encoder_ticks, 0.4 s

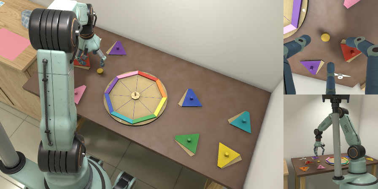R joints -25 15 106 -6 49 -54, 401 191 106, 0 0 -100, 12 99 0, 74, tips 0 -52 147, 36 21 147, -36 21 147. Torso joints 187. Base. Camera -188 -351 1025, 48 24 -84, 45 -89 0
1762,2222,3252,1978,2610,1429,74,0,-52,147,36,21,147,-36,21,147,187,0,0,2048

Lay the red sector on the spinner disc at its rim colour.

1686,2347,3131,1963,2612,1550,39,0,-34,147,19,11,147,-19,11,147,187,0,0,2048
